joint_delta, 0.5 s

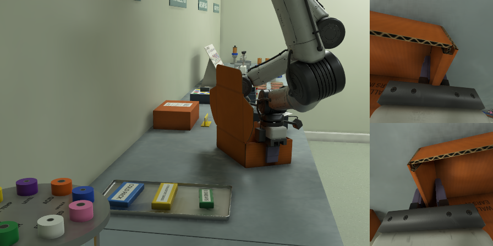R joints -50 6 0 112 5 -62 -21, 47 -264 40, 0 1 -100, -38 92 1, 20. L joints -23 7 -73 88 -20 -75 100, -40 -54 26, 0 0 -100, -38 92 0, 9. Torso joints 600. Base. Camera 98 1233 432, 9 -97 -23, -100 -9 0

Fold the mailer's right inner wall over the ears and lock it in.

R507499501485494510501480 L503500501488501510500491 T499 B500500500
